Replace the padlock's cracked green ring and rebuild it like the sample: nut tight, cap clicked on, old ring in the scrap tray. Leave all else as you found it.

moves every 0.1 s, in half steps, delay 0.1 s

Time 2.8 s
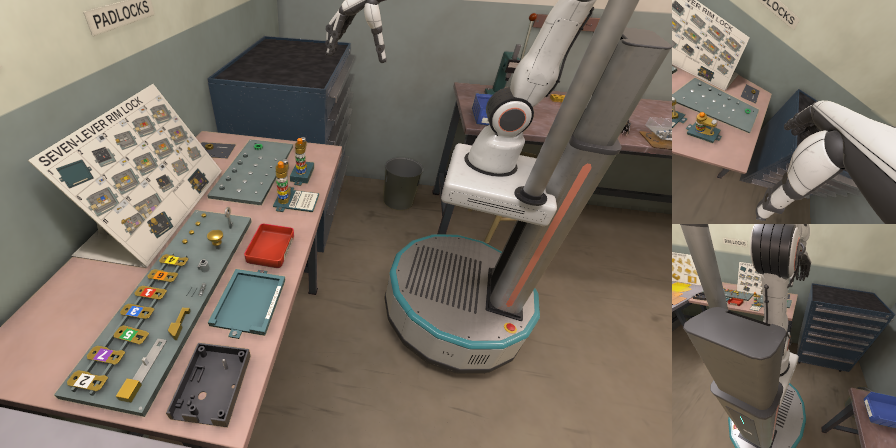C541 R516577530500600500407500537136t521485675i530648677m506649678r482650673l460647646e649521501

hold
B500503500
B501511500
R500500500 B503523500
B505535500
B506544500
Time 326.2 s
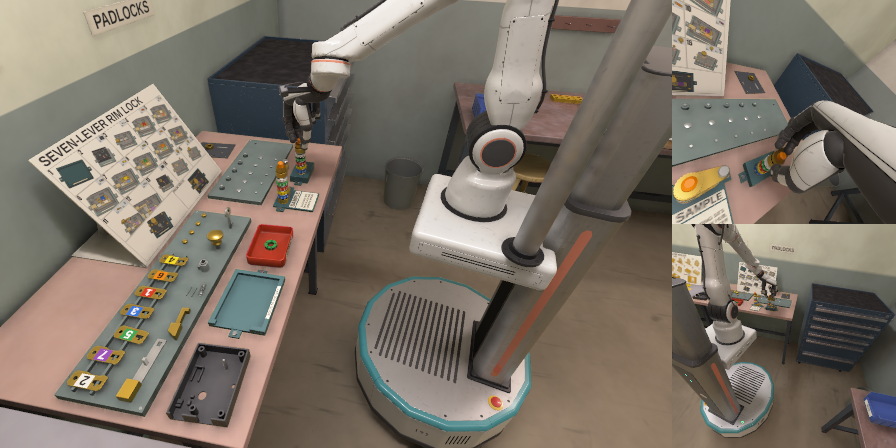C541 R476626483500600503439497579028t522541676i534591678m509591678r486557594l470555585e587508436

R500504502501478504500
hold
hold
hold
Rt500504500i500495500m500495500
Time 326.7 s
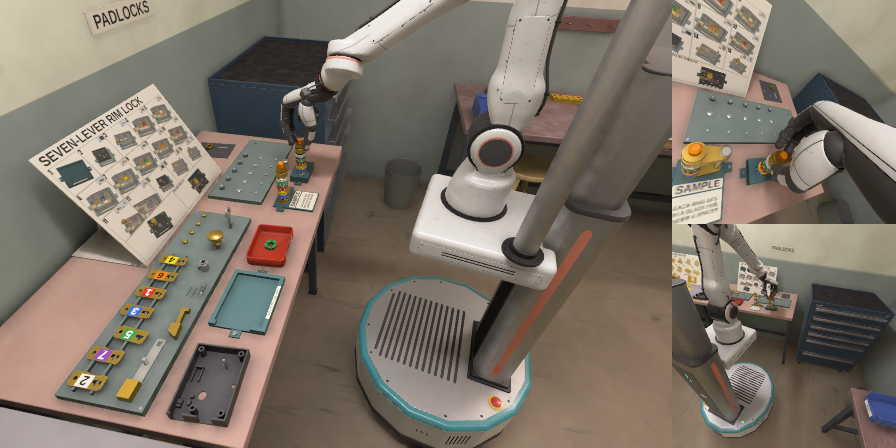C541 R476626483497600503428496569029t522541676i534591678m509591678r486557594l470555585e589508436

hold
Rt500504500i500495500m500495500
Rt500501500i500499500m500499500
Rt500505499i499498499m499498499r500500498l500501498
Rt501509497i499496498m499496497r500500496l501500496
R502500500498502500500t501510497r500500496l501501496
R502500500498508500500i500496499m500495499r500500496l501501496
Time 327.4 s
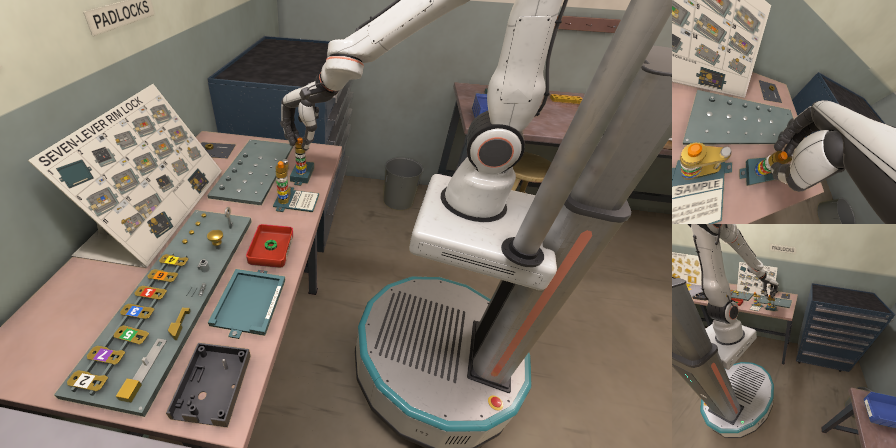C541 R476627483497600503428496569020t522545676i533586678m508587677r486557591l470556582e589508436

R502500500500526500500t500506499m500496500r500500496l501501496
R500500500500554498500m500496499r500500496
R500500500500574498500r499501496l500501497
R498500498500586500500t501509498i499496499m500496498r499501496l500501497
R498500498500594500500t502511497i499496499r500501496l500501497
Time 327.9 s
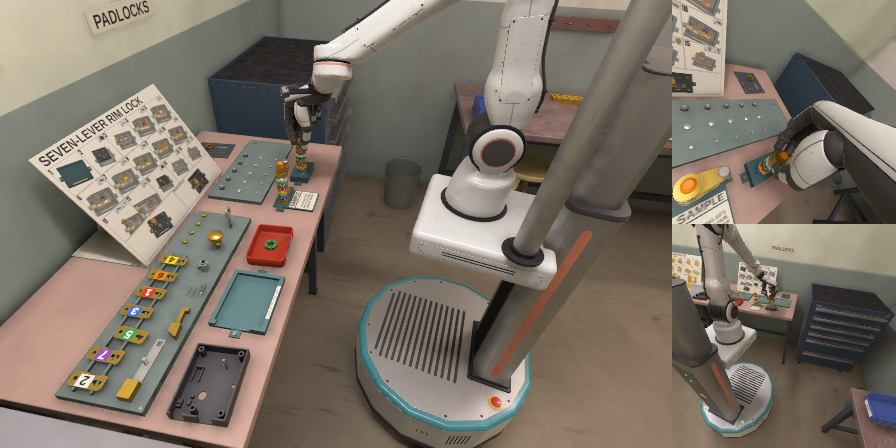C541 R476626483498600502466497594020t521545676i534586678m509586678r486557584l470557576e578509437

R498500500500598498500m500495498r500501497l500501497
R500502500499602496500r500502498
R500502500499604496500t502509498r499502498l500501499
R500502500498604498500
R500502500498602498500i499495499r499502499
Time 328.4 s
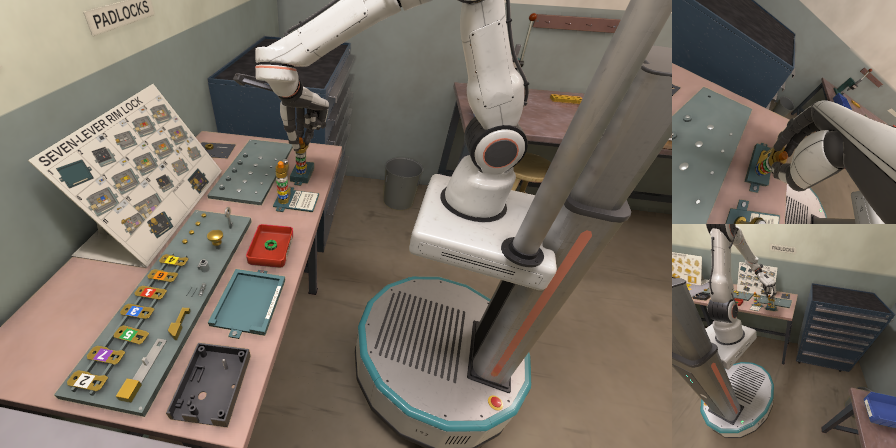C541 R476626483501600504557497582019t521546676i534586678m509587678r486559580l469559573e550519440

R500502502498602498500
R502502502496602499500
R502502502496602501500
R502502502496602501500
R502502502496604501500
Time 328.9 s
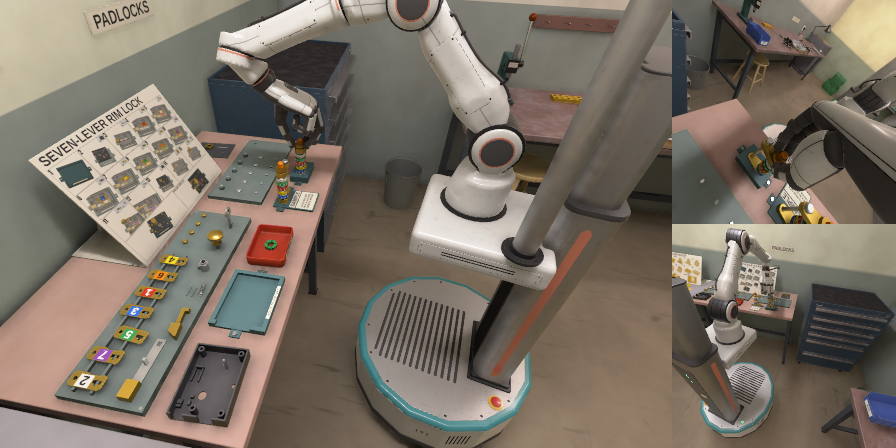C541 R475626483503600501599497490019t521546676i534585678m509587678r485561580l469559573e535533452

R502502502496604501500
R504500501496602501500
R504500501498600502500
R504500501498586502500t503510497r500501499
R502498500497550505500
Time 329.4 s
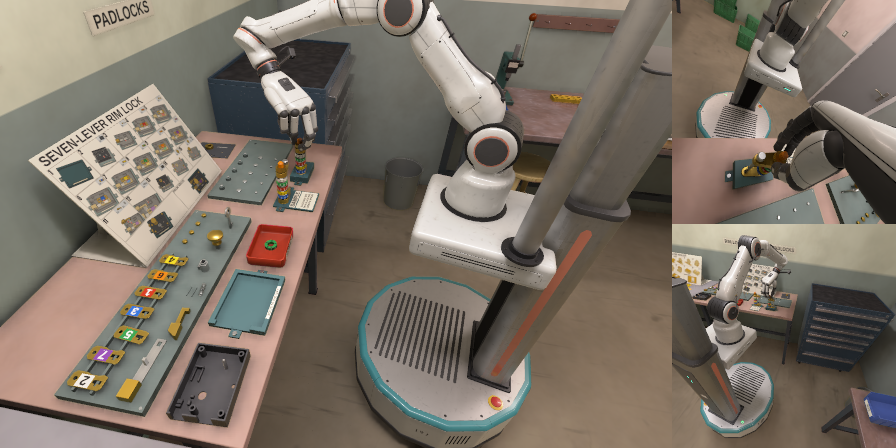C541 R476627484504600499558497418019t521546676i534585678m509587678r485561580l469559573e539533463

hold
Rt502509498
R502500500t501506499i499497499m500497499
hold
R502498500500498500500t501504499i499498499m500498499
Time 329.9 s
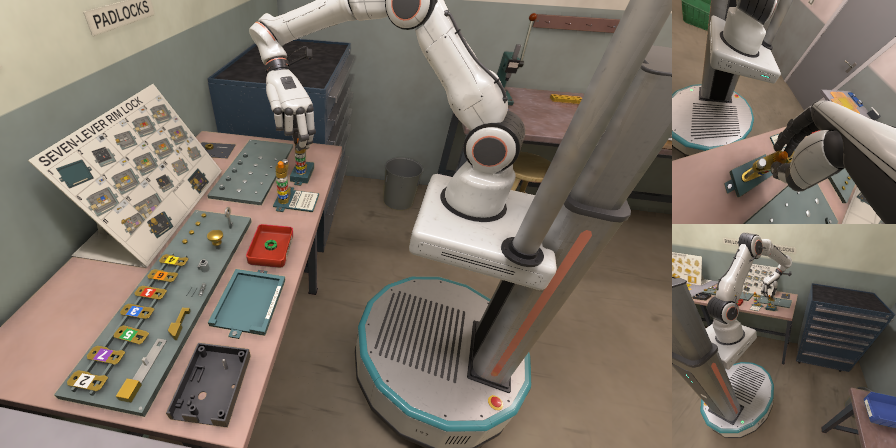C541 R476627484502600497546497411019t522545676i534585678m509586678r486561579l469559572e540532464

R502494500500488500500t500501500i500499500m500499500
R502492500500474500500t500499500i500501500m500501500
R500492498500452500500i500501500m500501500
R500494498500432500500t500499500i500502500m500502500
R500496498502416500500t500498500i500502500m500503500
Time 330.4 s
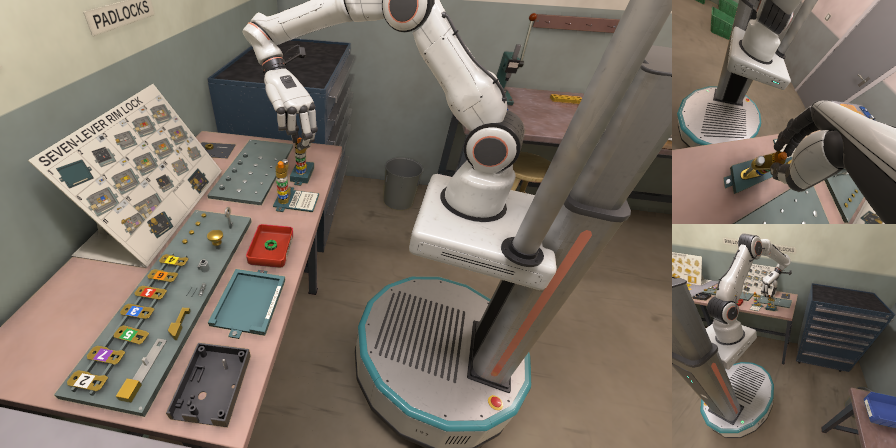C541 R476625484502600497569497428022t522544677i534587678m509588678r486561579l469559572e536534461

R502496498502406498500i500503500r500500501l500500501
R501496496504402497500i500504500m500502500r500500504l500500504
R501498496504402497500i500503500r500499506l500499505
R502498498502404498500r500497509l501497507
R502498498502402500500r500497507l501498504
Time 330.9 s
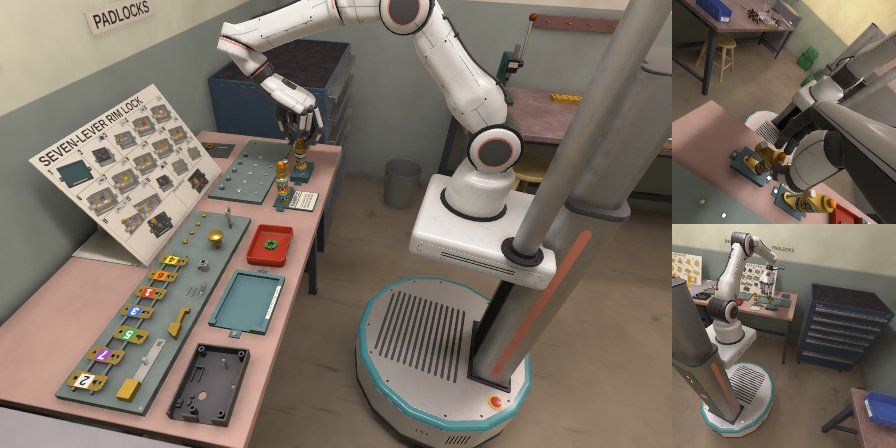C541 R475625483503600500600497508028t522542677i534592678m509591678r486560585l469558577e537530448

R502498500504402499500r500500503l500500502
R504496497504402499500r500500503l500500502
R504496499502402500500t499499500
R504496499502404500500l501500502
R504496499502402502500r500499502l501500502
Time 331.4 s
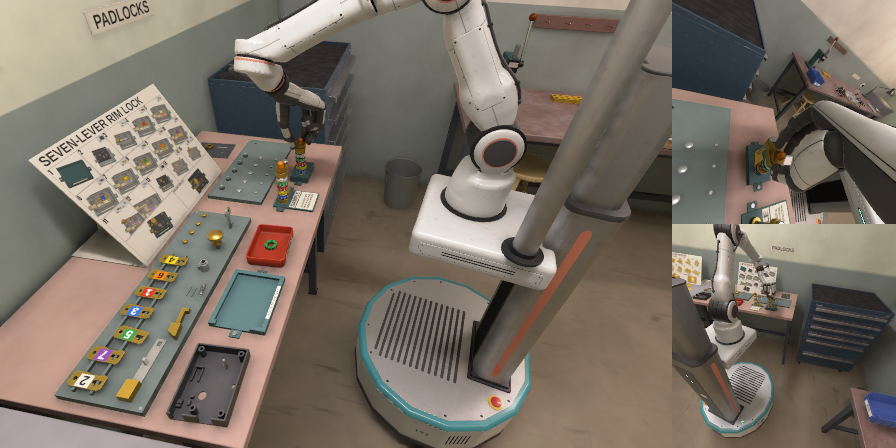C541 R476625483502600502553497584029t521541677i534592678m509591678r486558592l469557582e556516438

R504496499500404502500
R504496499500406502500l501499501
R504498499500408502500
R506498499500410502500l500499501
R506500501501416504500
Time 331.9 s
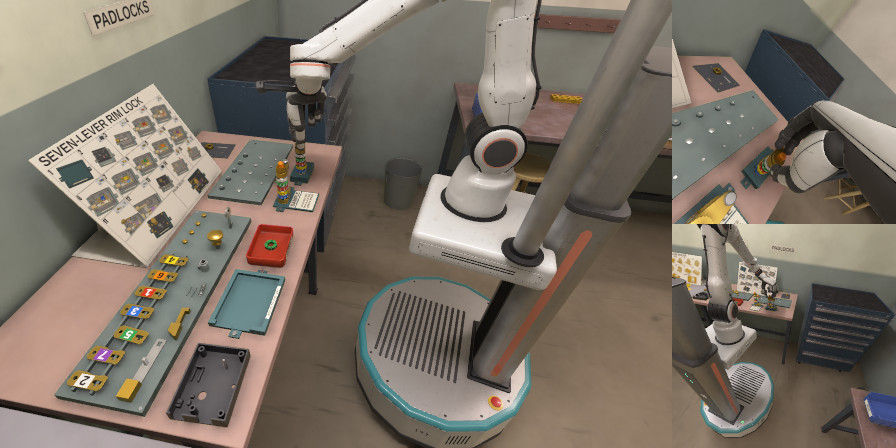C541 R476625483501600503467498594029t521541677i534592678m509591678r486557594l470556584e581509436

R504504501501432504500
R502506502501452504500
R502506502499474504500m500502501
Rm500501500
R502498502
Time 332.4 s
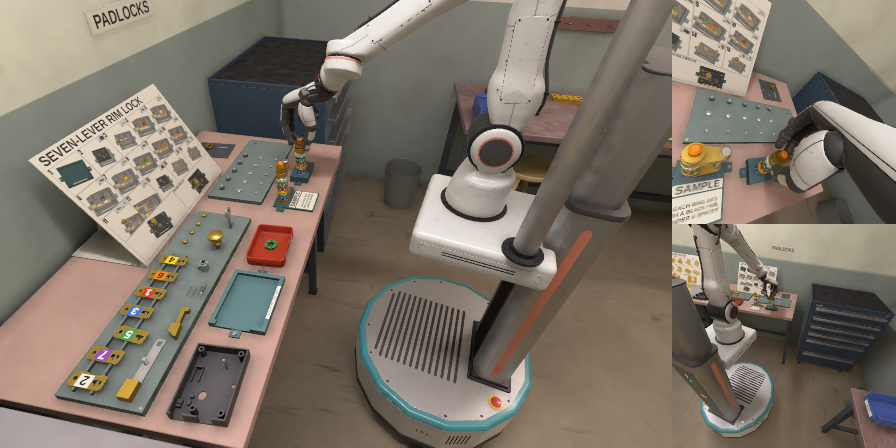C541 R476627483498600502427497569030t521541677i534592678m509592678r486557594l469555585e589508436

hold
Rt500502500i500497500m500498500
Rt500505500i500494500m500495500
Ri500494500m500495500
Rt500504500m500495500
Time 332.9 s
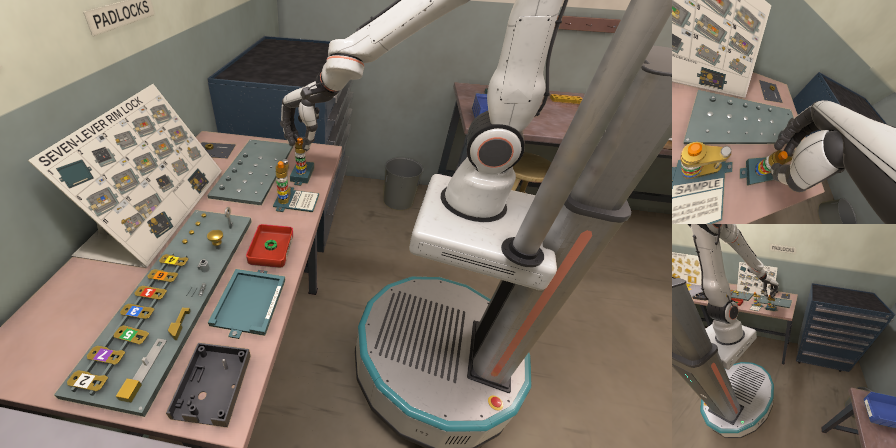C541 R476627483497600502428496569022t521545677i534587678m509588678r486557594l469555585e589508436

Rt500502499i499498499m500499499
Rt501506498i499497498m500498498r500501497l501501497
Rt501511497i499495498m500496498r500500496l501501496
R502500500500506500500t501510497r500500496
R502498500500514498500r500500496l501501496
R500498500500538498500i499494499r500500496
R500500500500562500500t501509498m500495498r500501496l501501497
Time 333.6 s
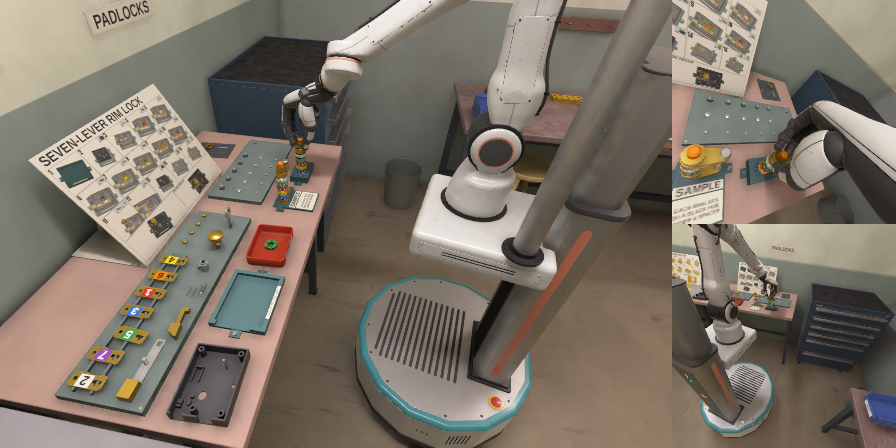C541 R476627483498600502434497575019t521546676i534586678m509587678r486557588l470557579e586508436

R498500498500580500500r500501496l500501497
R500500498500590500500
R498500500500596498500i499495498r499501496l500501497
R500500500500600498500
R500502498499602496500t503510497r500501497l500501497
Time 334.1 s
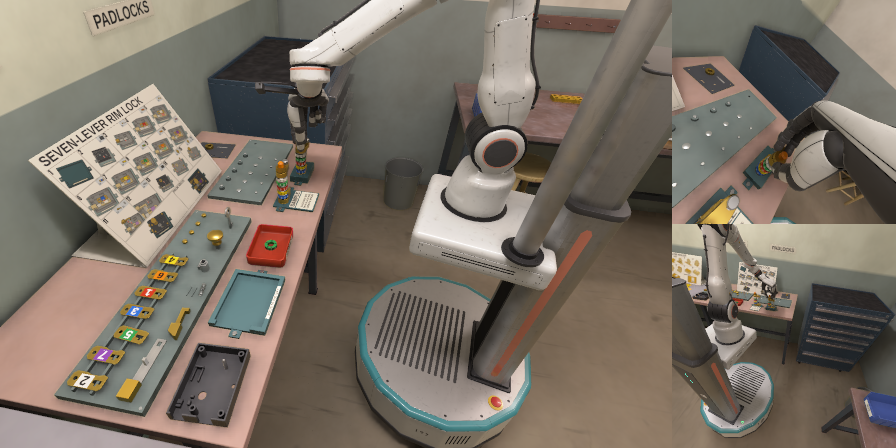C541 R476626483499600503509497600019t520546676i534585678m509587677r486558582l470559574e565513437

R500500500497602496500
R500500502498602498500r500502498
R500500502498604498500
R500500502498604498500
R500500502498602498500
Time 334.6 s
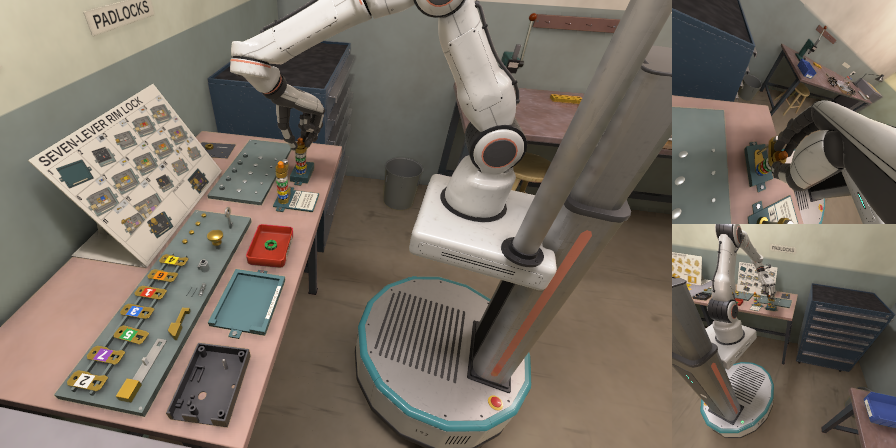C541 R475627483502600503588497548019t521546676i534586678m509587677r486560579l469560572e540527445

R502500502496602501500
R503500504496602503500
R503500504496604501500
R505500503496602501500
R505498503496602503500
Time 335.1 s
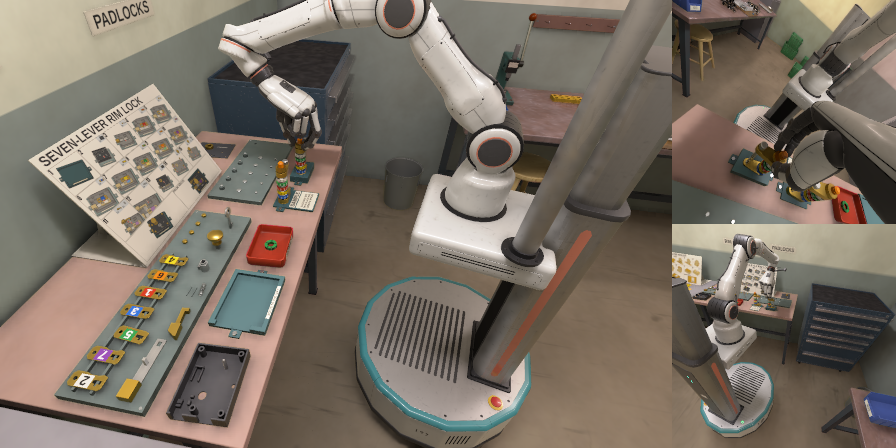C541 R475627483504600500589496455019t521546676i534586678m509586677r486560579l469560572e534536459

R504498501498598502500
R504498501498574502500
R502498502497534505500
hold
R502498500
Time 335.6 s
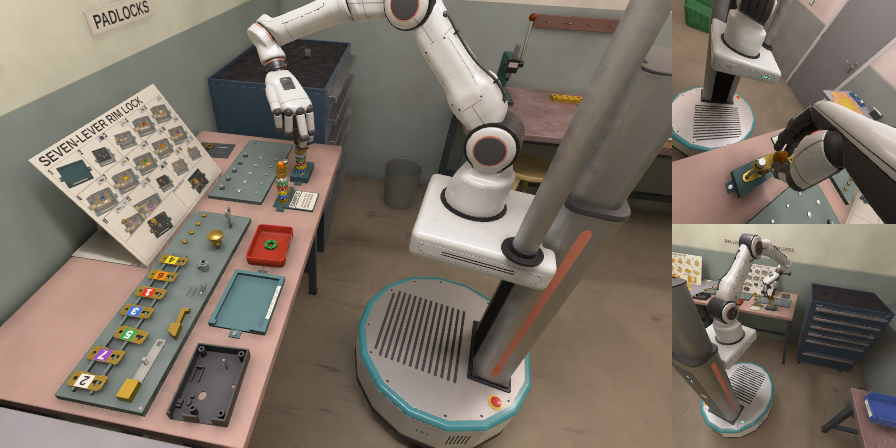C541 R476627484502600497546496411019t521546676i534586678m509586677r486560579l469560572e540533464

Rt501509498i499496499m499496499r499501500
R502498500500496500500t500505499i500498499m500498499
R502498500500490500500t501500500i500501500m501500500r501500500
R502500500500472500500t500499500m500501500r501500500
R502500500500450500500t500498500i500501500m500502500
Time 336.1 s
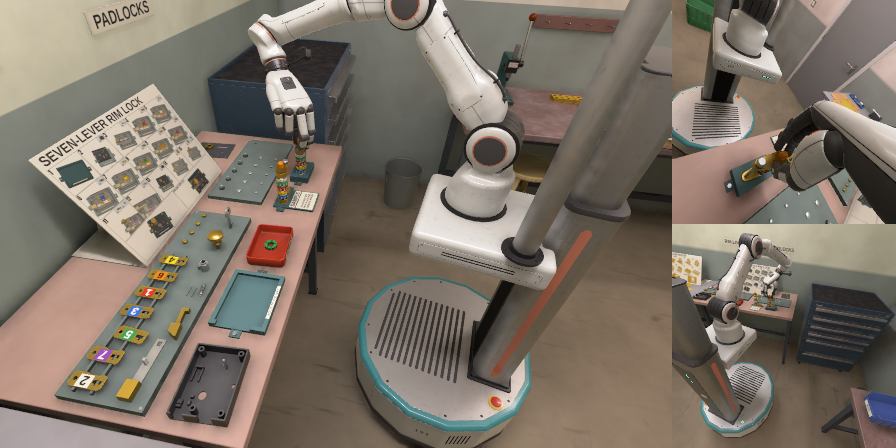C541 R476627484502600497555496417021t522545676i534587678m509587678r487561580l469560572e539533463

R500500498502430500500t500498500i500502500m500502500
R500500498502416500500m500502500
R501500496502410500500
R502500498502410498500i500502500m500501500r499499502l501498503
R502498498502408498500t500499500m500501500r500495505l500498505
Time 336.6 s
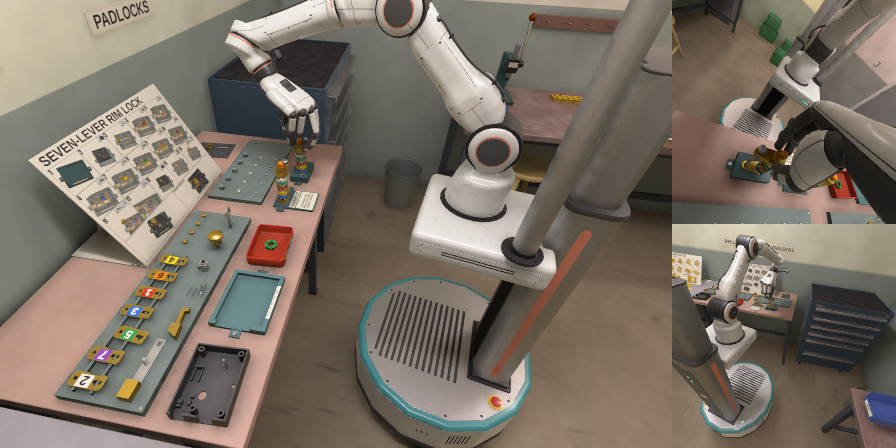C541 R475627483502600498595498470025t522543676i534589678m509590678r487561580l469559572e534534454

R500498498502408498500m500501500r499498508l501496505
R502498498504410499500i500501500m500501500r500499505l501498506
R504498497504410499500r500500503l500500505
R504498497502432500500r500500503l500501504
R502498500502470500500r500500503l500500503
